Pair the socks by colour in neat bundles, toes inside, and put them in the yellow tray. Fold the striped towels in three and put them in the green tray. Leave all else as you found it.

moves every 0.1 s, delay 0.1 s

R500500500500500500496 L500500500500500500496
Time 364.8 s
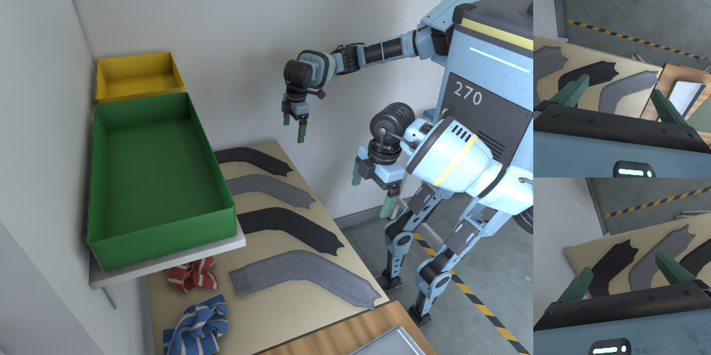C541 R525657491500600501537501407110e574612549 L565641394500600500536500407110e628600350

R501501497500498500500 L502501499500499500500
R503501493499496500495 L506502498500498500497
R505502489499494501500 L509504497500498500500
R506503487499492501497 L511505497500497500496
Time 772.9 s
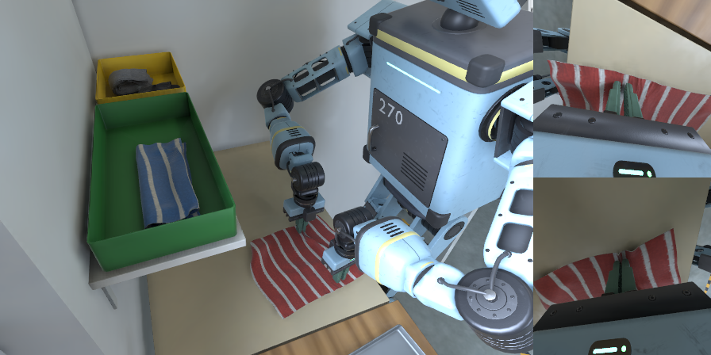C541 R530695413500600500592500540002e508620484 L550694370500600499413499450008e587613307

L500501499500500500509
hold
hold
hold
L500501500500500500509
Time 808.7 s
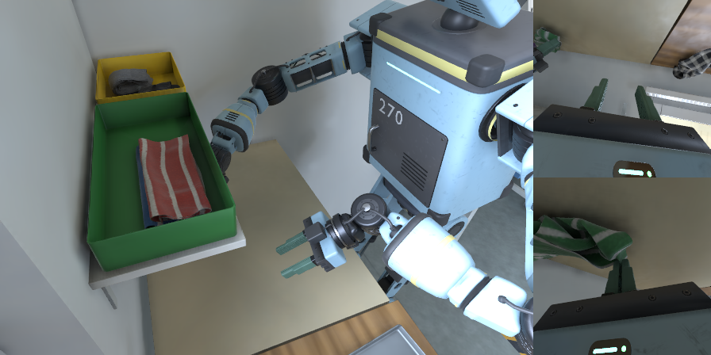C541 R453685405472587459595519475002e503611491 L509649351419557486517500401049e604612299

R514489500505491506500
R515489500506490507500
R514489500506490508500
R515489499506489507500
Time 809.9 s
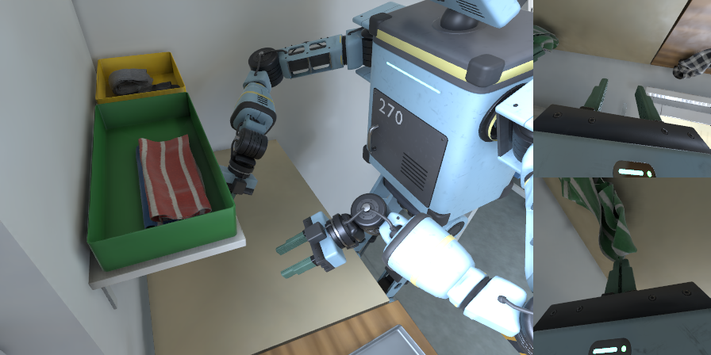C541 R472669405460585466581550531002e500599498 L509650351419557486517500401049e604612299

R513483499508488507500
R514483499508488507500
R514482499509488507500
R514480499509488507500
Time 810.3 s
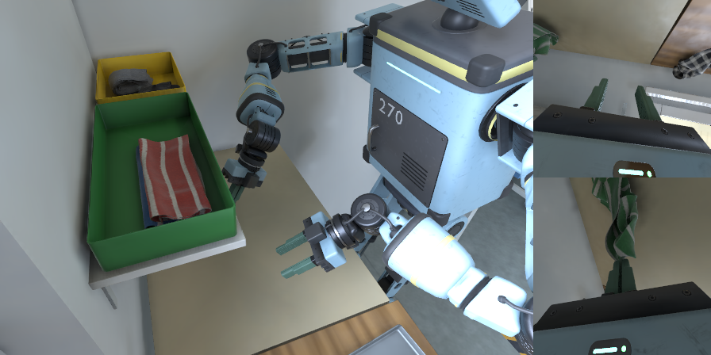C541 R477661405457584468567554551002e498592496 L509650351419557486517500401049e604612299

R513480499508488507500
R512480500508488507500
R511480499508488507500 L500500501
R510479499508488507500 L501499502
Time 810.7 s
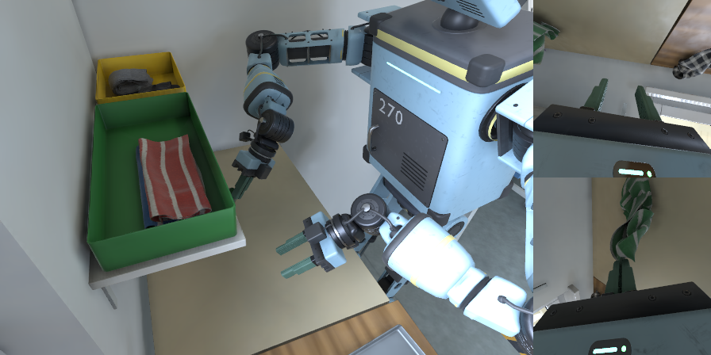C541 R483652405453583470550553568002e497585495 L509650351419557486517500401049e604612299

R508479499509488507500 L501499504500501501500
R507479498508488507500 L501498505500502501500
R506478498508489506500e499478494 L502497507500503500500
R505477499509489506500e500476493 L502496508500504501500
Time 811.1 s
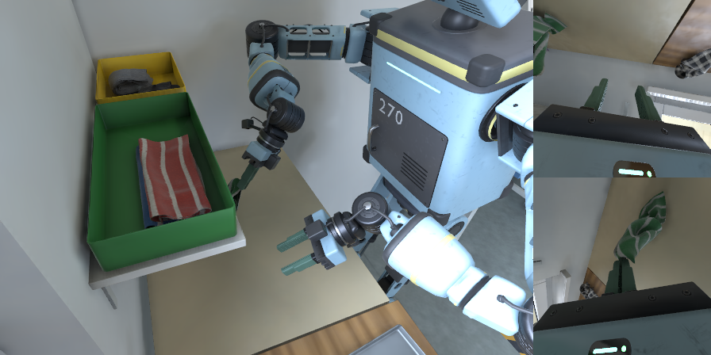C541 R486642405450581471531548582002e497577493 L510649353418557488514500401049e604612299

R504477498509489505500 L502496509500504501500
R504477498509489505500 L502496510500504501500
R504477498509489506500 L502496512500504501500
R503476498509489506500 L502495512500504501500
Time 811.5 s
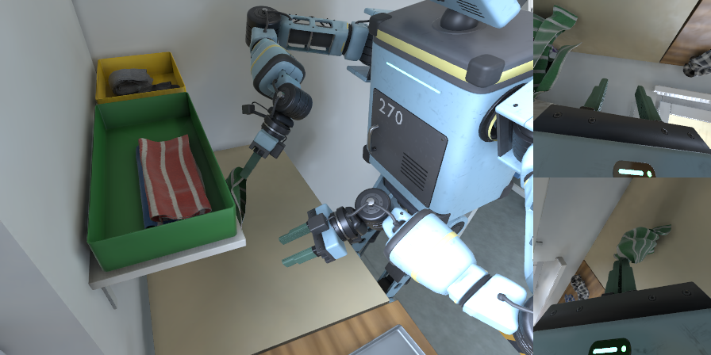C541 R488632404447580473512538592002e497567490 L510647358417555493508500400049e603613300

R503476499508490505500 L503495512500505501500e497497500
R503476499508490505500 L503495513500505502500e498496499
R502476499508490505500 L503495513501505502500e498498500
R501476499507491505500 L502494513501505501500e498499500
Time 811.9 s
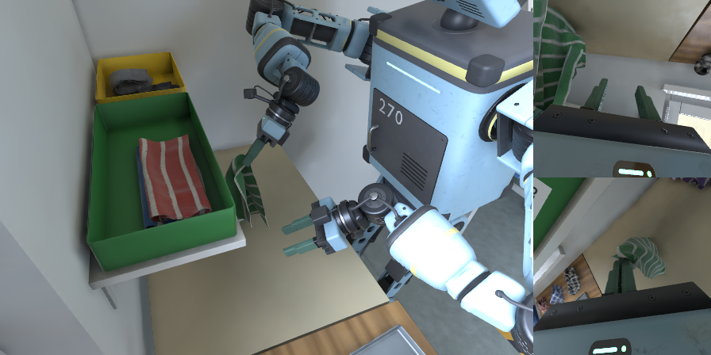C541 R489621403445579474494527596002e499559489 L511644363415553500500500400049e602611300

R501476500507491504500 L502495512500505501500
R500473500507491504500 L502494513500505502500
R500473500507491504500 L503495512500505501500
R500472500508491504500e508478501 L503496511500505501500
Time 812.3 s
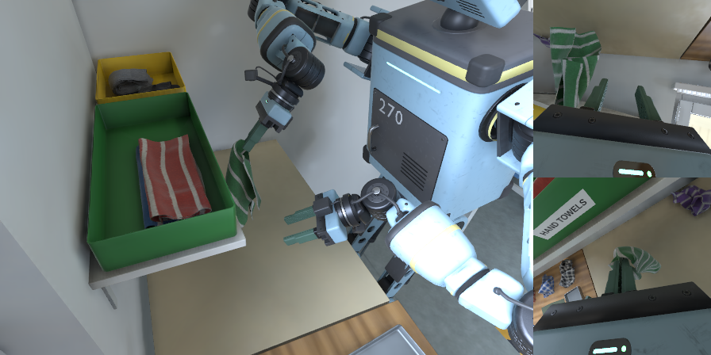C541 R489610403443578475480516597002e501551490 L512642369415552506493500400049e601612300

R500471500508492504500 L502496509500504501500
R500472500507492504500 L502497508500503501500
R500475500506493503500 L502497508500503501500
R500479501505494503500 L501497507
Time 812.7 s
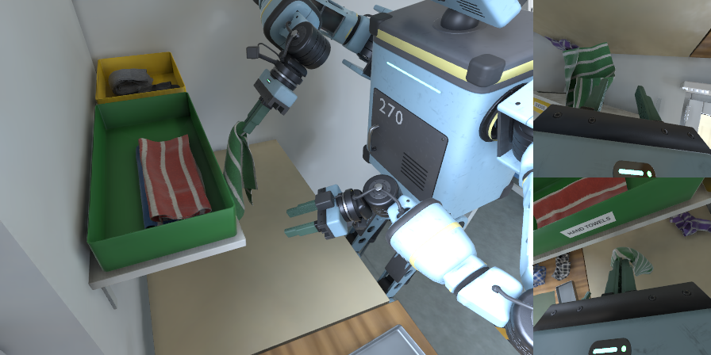C541 R489597403441577476467504594002e505543490 L513640373414550511487500401049e601612300

R500485500503496502500 L501498504500501500500
R500490500502497501500 L500499502500501500500
L500500501
hold
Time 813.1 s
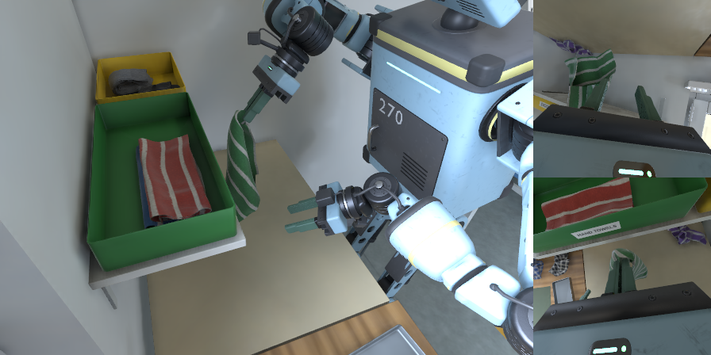C541 R489593403441577476463500593002e506541491 L513640374414550512486500401049e600612300

hold
hold
R500500500
hold
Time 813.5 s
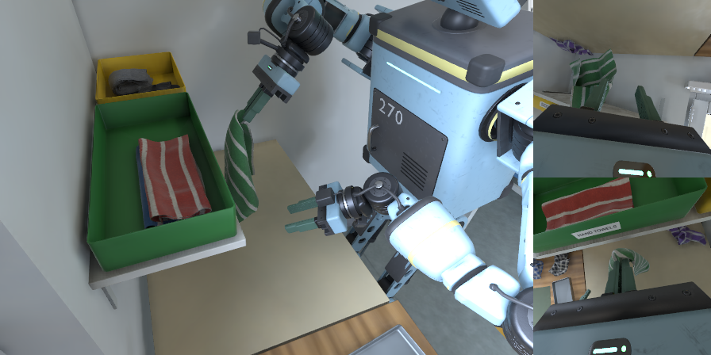C541 R489593403441577476463500593002e506541491 L513640374414550512486500401049e600612301

hold
hold
hold
hold
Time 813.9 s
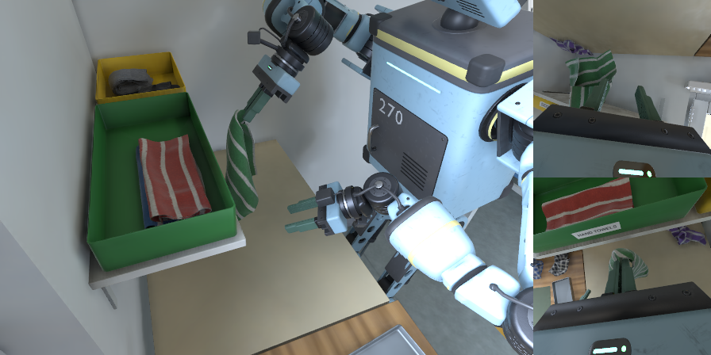C541 R489593403441577476463500593002e506541491 L513640374414550512486500401049e600612301

hold
hold
hold
hold
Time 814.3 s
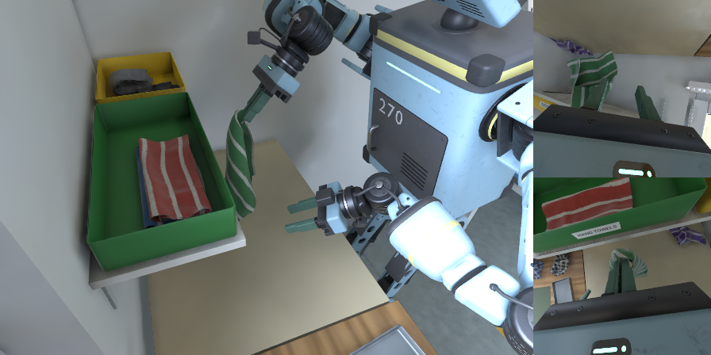C541 R489593403441577476463500593002e506541491 L513640374414550512486500401049e600612301

hold
hold
hold
hold
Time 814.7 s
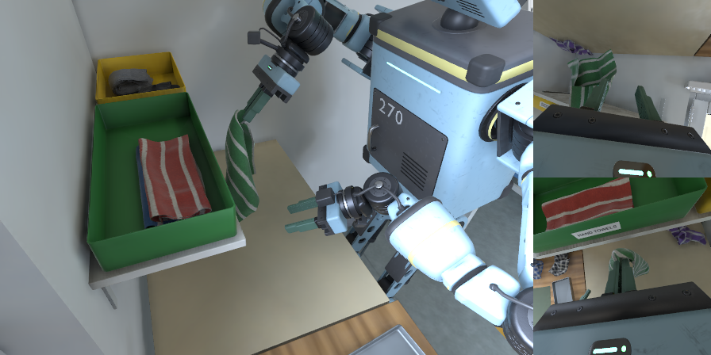C541 R489593403441577476463500593002e506541491 L513640374414550512486500401049e600612301

hold
hold
hold
hold
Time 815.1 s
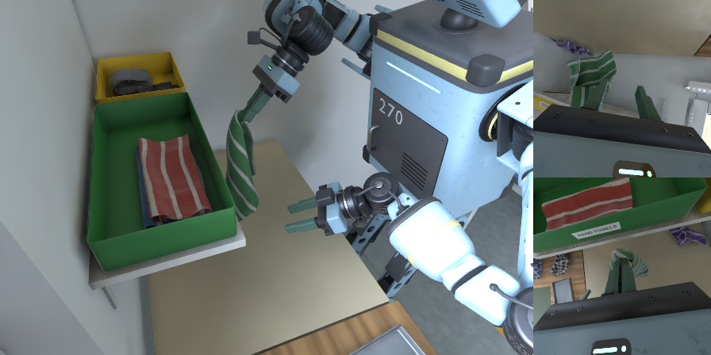C541 R489593403441577476463500593002e506541491 L513640374414550512486500401049e600612301

hold
hold
hold
hold
R500501499501500499500 L500498503500499500500
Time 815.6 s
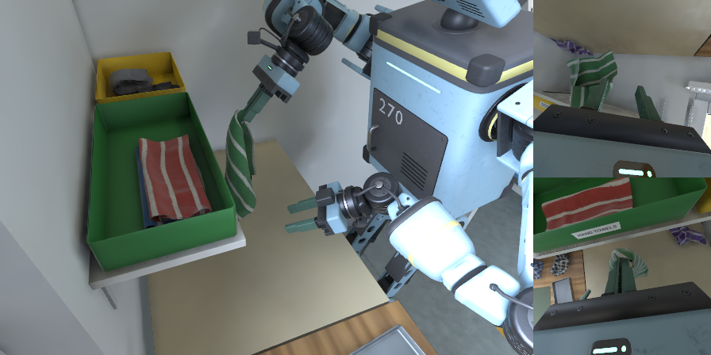C541 R489593403441577476463500593002e506541491 L513640374414550512486500401049e600612301

R500501497501500497500 L499497507500497501496
R499502495502500494500 L498496511500496501500
R499502494503500493500 L498495513500495501495
R500502494503499492500 L497494514500494501500
